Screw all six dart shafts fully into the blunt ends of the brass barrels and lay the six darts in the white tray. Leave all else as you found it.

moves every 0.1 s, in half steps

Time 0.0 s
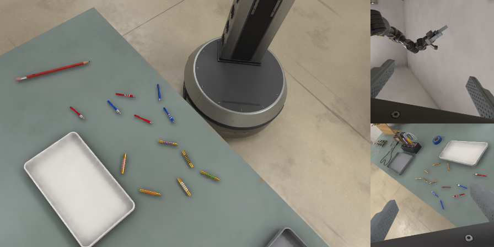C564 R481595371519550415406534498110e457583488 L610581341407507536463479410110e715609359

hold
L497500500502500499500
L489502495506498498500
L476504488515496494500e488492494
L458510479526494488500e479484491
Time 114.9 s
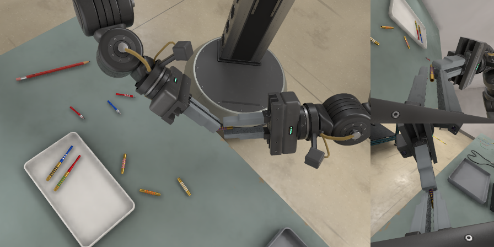C564 R532626306583540461485447416006e461598399 L535627305403525498478419555016e637618356

L500500500500500500484
hold
hold
R503498500
hold
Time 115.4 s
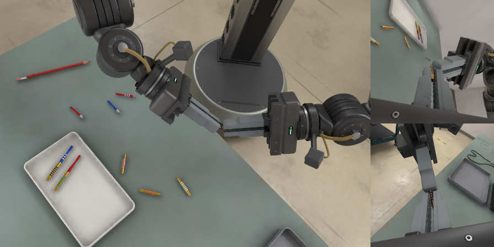C564 R532626306583540461485447416006e461598399 L535627305403525498478419554006e637618356

hold
R503500500500500500510
hold
R500500500
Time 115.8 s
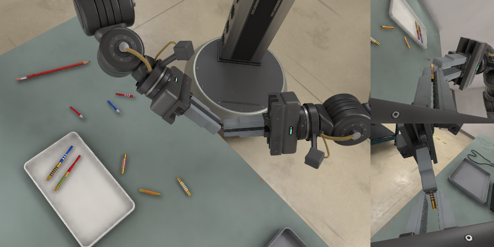C564 R532626306583540460485447416016e461598399 L535627305403525498478419554006e637618356

hold
R486504501502502499500
R460510499504506499500
R432520512515516504500
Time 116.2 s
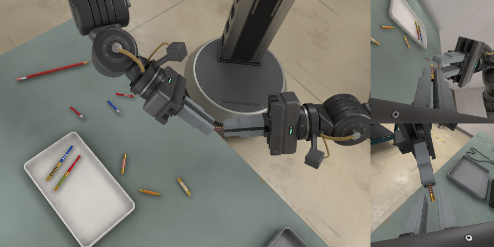C564 R527628305582540459483449416016e460598400 L535627305403525498478419554006e637618356

R417530533530530510500
R423534558544542513500 L501498502510498500500
R438530575551550512500 L501498502530492500500
R457526583553554508500 L501498502544488500500
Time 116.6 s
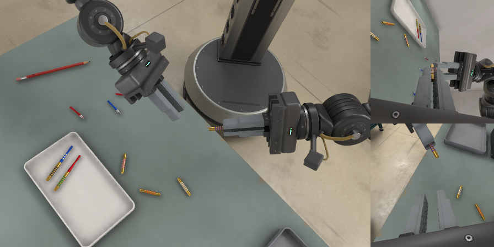C564 R513634317566559453461472412016e455596411 L535627305403525498477413544006e636618356

R466524586552558504500 L502500499553486501500
R472524584546562499500 L502500499543490501500
R477522584538566497500 L500500500524494500500
R480522584530570498500
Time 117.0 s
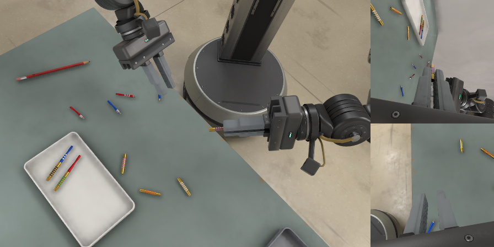C564 R508639333545573448427496432016e450595423 L535627305403525499475405520006e635618357

R479522587524572500500
R479530587521572502500
R479546587516570505500
R483558562513558508500
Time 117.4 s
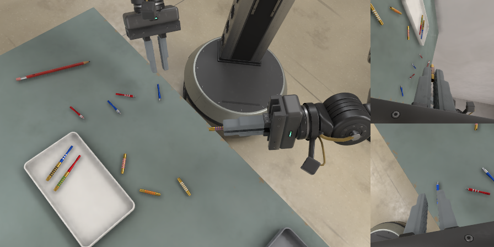C564 R504644348521579443405501467016e449596431 L535627305403525498475405520006e635618357

R492562520509538506500e506496468
R499550488507518503500
R501528484
hold
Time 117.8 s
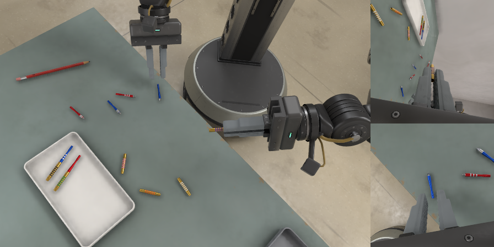C564 R503653349508582444401500485016e450596426 L535627305403525498475405520006e635618357

hold
hold
R504510492
R507522485
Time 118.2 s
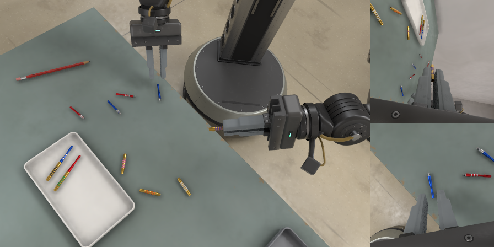C564 R503654348509582444401500484016e450596426 L535627305403525498475405520006e635618357

R505528484
R504526485
R502518486
R503514490
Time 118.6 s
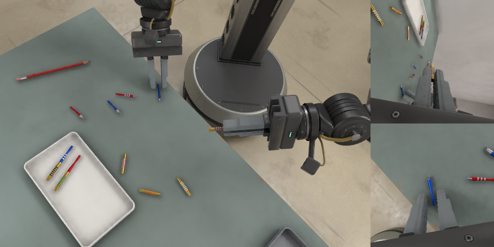C564 R504659345509582444401500484016e451597422 L535627305403525498475405520006e635618357

R501506494
R500504497500500500484
hold
hold
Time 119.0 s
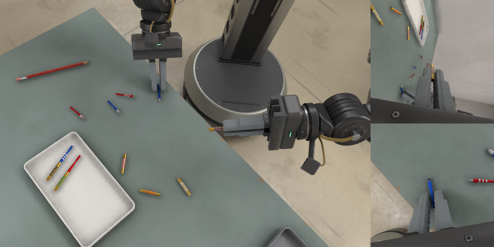C564 R504660345509582444401500484003e451598422 L535627305403525498475405520006e635618357

R501500502
hold
hold
R500500500
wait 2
R500472500497498500500
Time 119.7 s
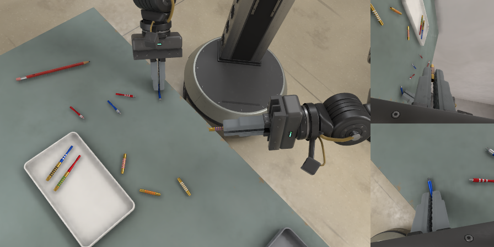C564 R504660345509582444401500484003e451598422 L535627305403525498475405520006e635618357

R500444497492492503500
R501418484480476510500
R504412468467460516500
R503422446456448522500
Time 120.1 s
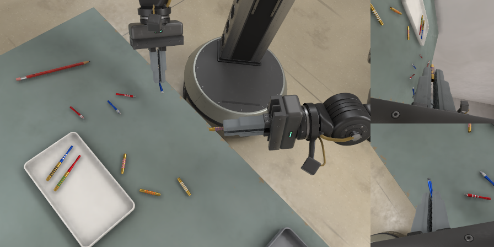C564 R504649343511578438403494475003e450596426 L535627305403525498475405520006e635618357

R502440434455444523500
R502460427453442524500
R503470426452442522500
R503480426449442522500
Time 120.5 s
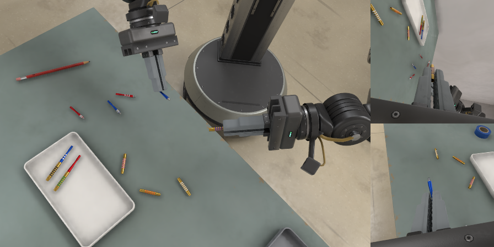C564 R505637329529558424425465444003e448600432 L535627305403525498475405520006e635618357

R503484426449442522500
R505486425450442524500e506510471
R515486425452444522500e510504449
R533482427452446522500
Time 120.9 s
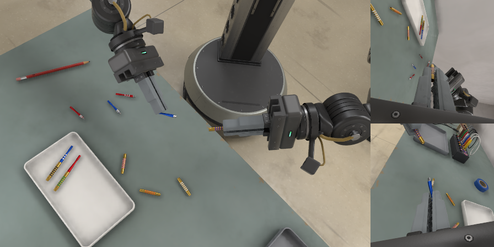C564 R506634314552539424456436437003e449602427 L535627305403525498475405520006e635618357

R551480434456448522500
R563480457469464515500
R561482483483480507500
R543488501
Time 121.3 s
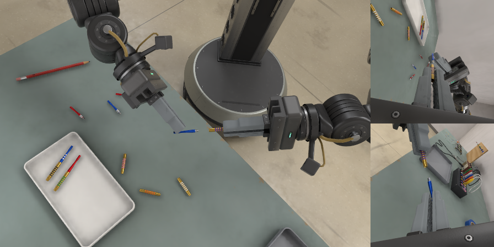C564 R517631305567529432479419445003e453603415 L535627305403525498475405520006e635618357

R518494504498498501500
hold
hold
hold
